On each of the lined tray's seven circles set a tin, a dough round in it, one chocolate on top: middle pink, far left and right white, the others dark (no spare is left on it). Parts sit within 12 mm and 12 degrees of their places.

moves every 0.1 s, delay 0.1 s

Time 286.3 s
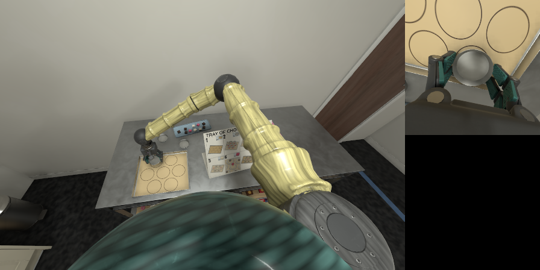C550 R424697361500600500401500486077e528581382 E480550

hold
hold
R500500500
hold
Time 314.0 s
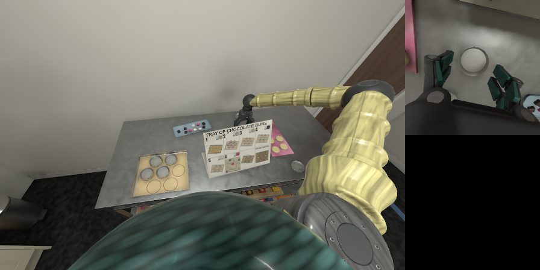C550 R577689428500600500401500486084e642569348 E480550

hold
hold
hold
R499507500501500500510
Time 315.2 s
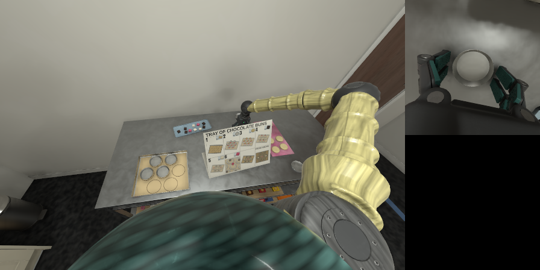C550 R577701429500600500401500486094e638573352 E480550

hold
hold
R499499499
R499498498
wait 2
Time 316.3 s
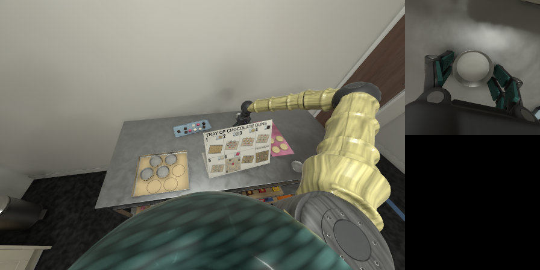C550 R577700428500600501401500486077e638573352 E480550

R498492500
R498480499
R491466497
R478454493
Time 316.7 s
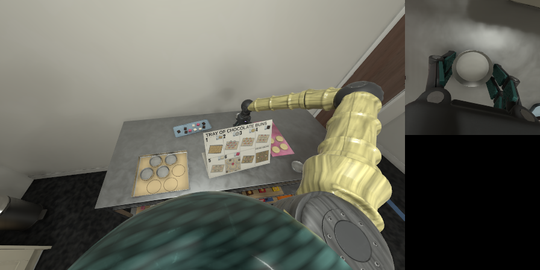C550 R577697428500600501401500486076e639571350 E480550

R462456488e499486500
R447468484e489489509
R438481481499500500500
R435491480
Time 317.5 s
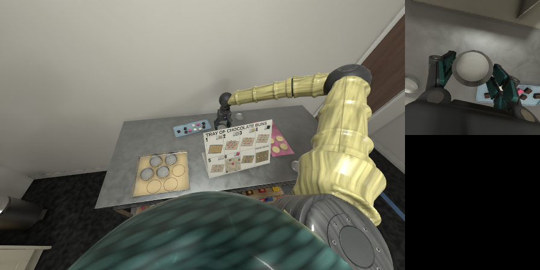C550 R534678415500600501401500486076e624561362 E480550

R435499479
R436500479
R436500479
R435499478
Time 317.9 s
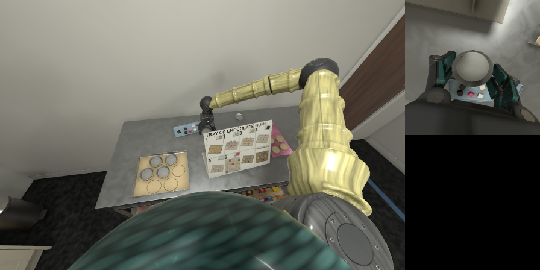C550 R506678406500600500401501486076e605561372 E480550

R438499473e453503516
R443499466e454503513
R450499457499500501500
R460499448
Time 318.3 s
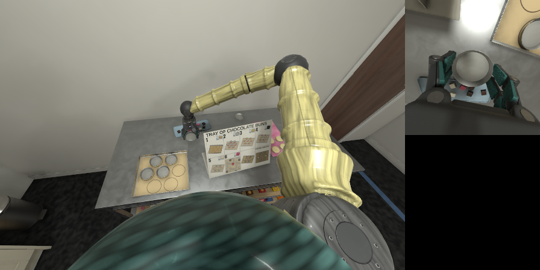C550 R479678395500600501401501486076e583561380 E480550

R471500440
R483500436e480499503
R492504435e484502503
R496511436e480508503
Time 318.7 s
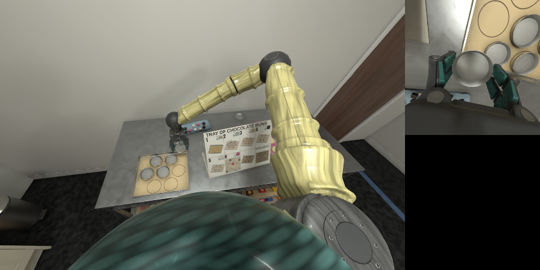C550 R466678370500600500401500486076e570559382 E480550

R497516447e480513503
R498521465e485516503
R498516482e491513502
R500508493
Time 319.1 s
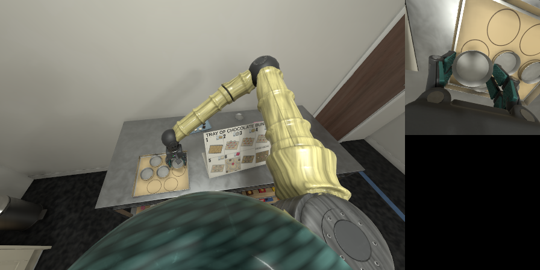C550 R465684348500600500401500486076e562564384 E480550

hold
hold
R499500500
hold
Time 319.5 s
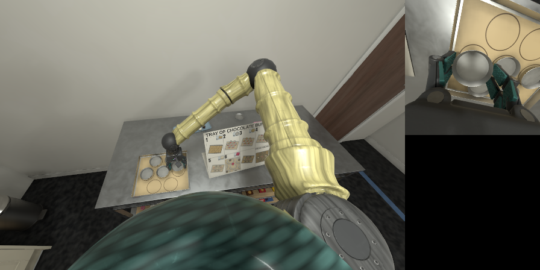C550 R465686346500600500401500486076e560566384 E480550

hold
R500501501
hold
hold
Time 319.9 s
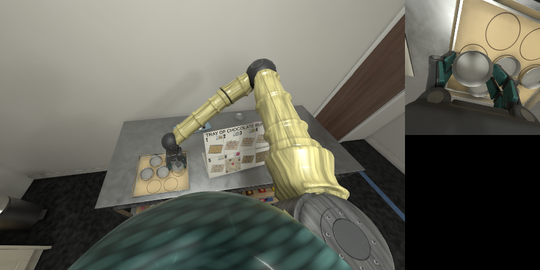C550 R465687346500600500401500486076e560566384 E480550

hold
R500509499
R500518499500501499500
R500524498
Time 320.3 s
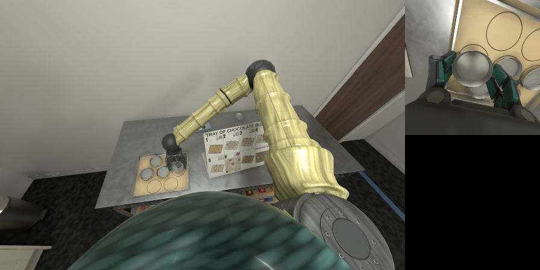C550 R465689346500600500401500486076e560567384 E480550

R500525498
R500520499
R500512499501500501500
R500505499
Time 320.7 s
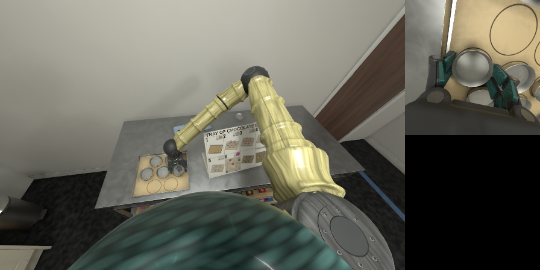C550 R465699346501600500401500487076e556573384 E480550

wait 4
R500499500
hold
hold
hold
R500500500500500500510
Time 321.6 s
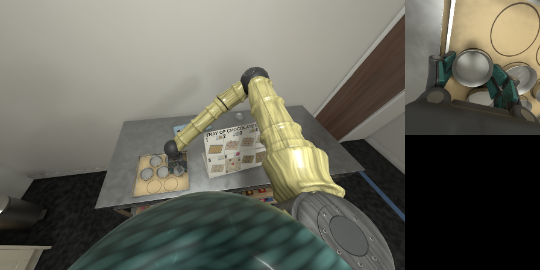C550 R465699346500600500401500487076e556574384 E480550

R500500500500500500508
hold
hold
R500493500e504497500
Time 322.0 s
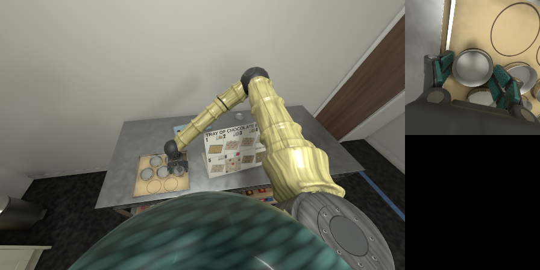C550 R465699346500600500401500487085e556574384 E480550

R501482501
R503470509
R507461522e523472497
R512462538500501500500e532473495
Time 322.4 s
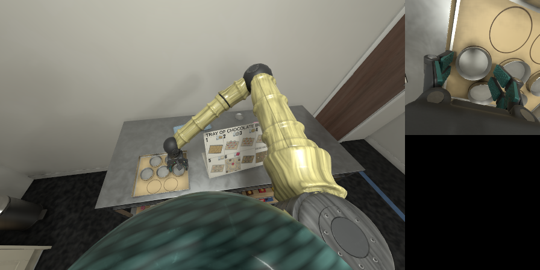C550 R466692347500600501401500487085e559569384 E480550

R517473550e535480494
R519485558499502499500e532489494
R520493560e529495495
R521498559500502500500e525499495
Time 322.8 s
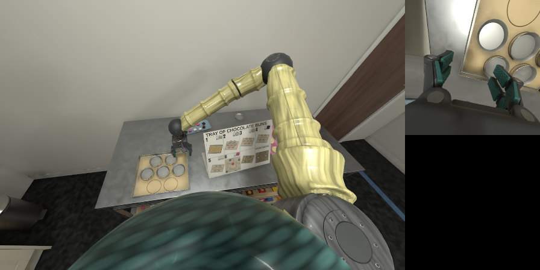C550 R472680367500600500401500488085e574560382 E480550

R523499560e523502495
R527500557501502500500
R531499555501502500500
R536500552501502500500
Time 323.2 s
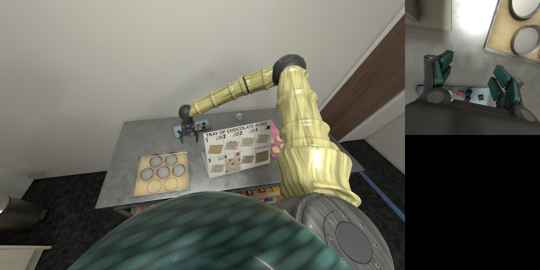C550 R482680393500600499400500491085e585561379 E480550

R541500550501502500500
R544500545501502499500
R548500541500502499500e528505490
R551500538500502500500e532508488
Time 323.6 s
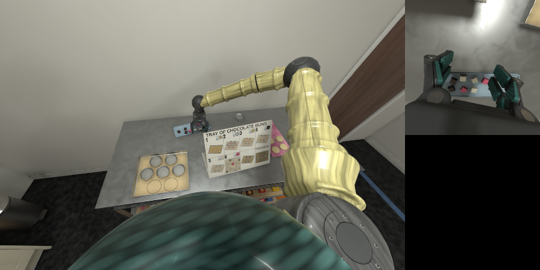C550 R500680415500600500400500494085e596562376 E480550

R552500536501502500500
R553499535501503500500
R553500534
R553500534500502499500
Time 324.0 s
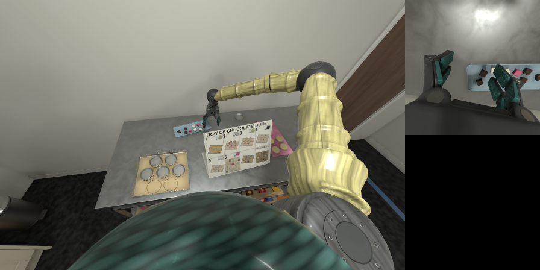C550 R522680431499600499400499497085e609564371 E480550

R554500534500502499500
R553499534501502499500
R553499534501502499500
R553501534501502500500
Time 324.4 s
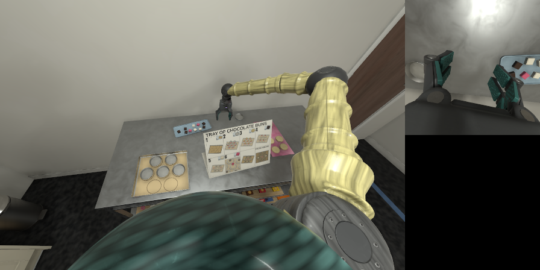C550 R546680446500600499400500500085e617566367 E480550

R553503534
R551507533500501499500
R548513531500502499500
R539518525
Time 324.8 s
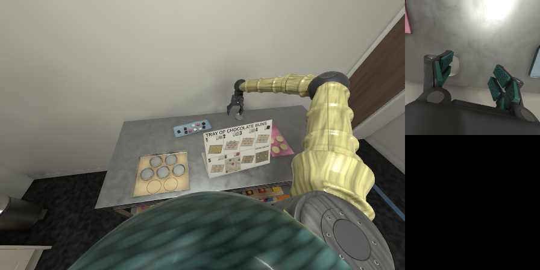C550 R569681461499600499400499502085e619571366 E480550

R525520517
R512516508
R503507503
hold
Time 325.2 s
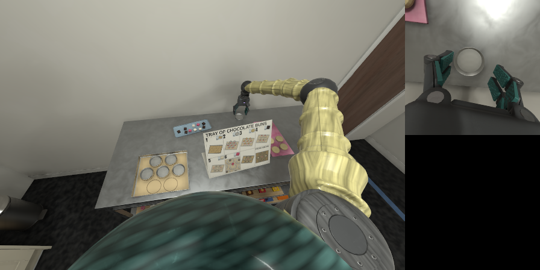C550 R582689469499600498400499503085e616578367 E480550

hold
R499499499
hold
R500502500501500500509
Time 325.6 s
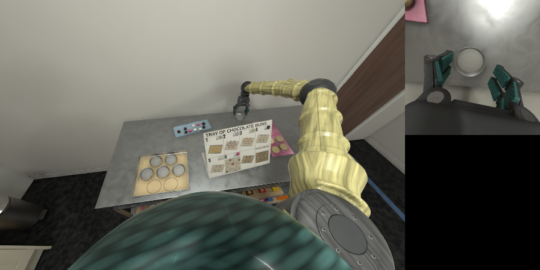C550 R582690469500600499400500503085e616578368 E480550

R502513501
R504524502
R503526502
R500521501501500499500
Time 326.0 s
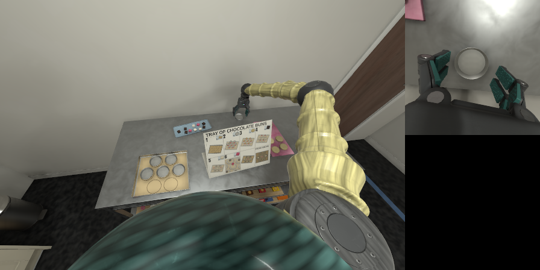C550 R583695470500600500400500503094e614581368 E480550

R499511499
hold
hold
hold
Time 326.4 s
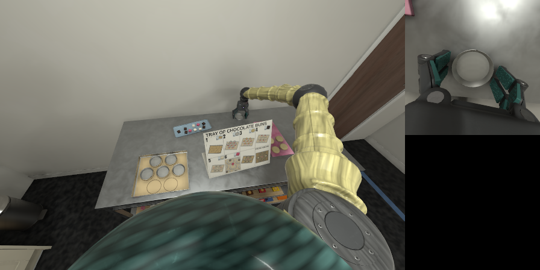C550 R583701470501600500400501503094e613584369 E480550

R500500500500500500480
hold
hold
hold
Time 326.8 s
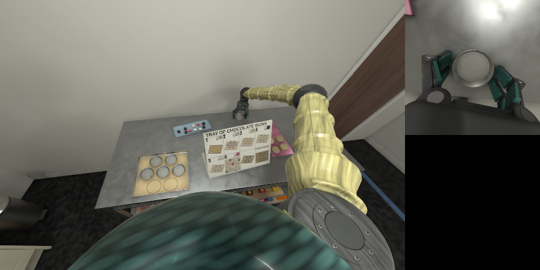C550 R583701470501600501400501503079e613584369 E480550

R499497499
R499488499
R497475498500500501500
R489460492
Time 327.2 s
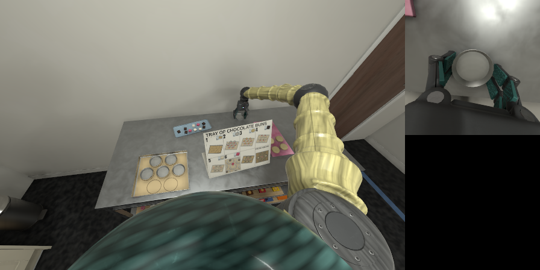C550 R583699470501600501400501503077e613583368 E480550

R479453484
R466460475499499500500
R455471468
R450484464499499500500
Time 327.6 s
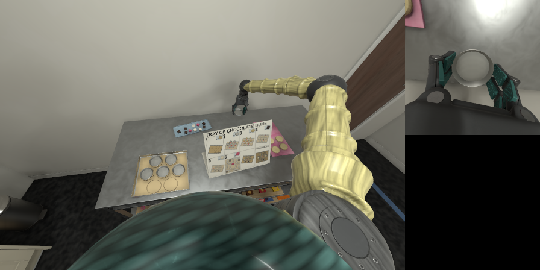C550 R575682464500600501400500503077e620572365 E480550

R448492462499498500500
R447498461
R446499461499499500500
R447499462499499500500e491496505
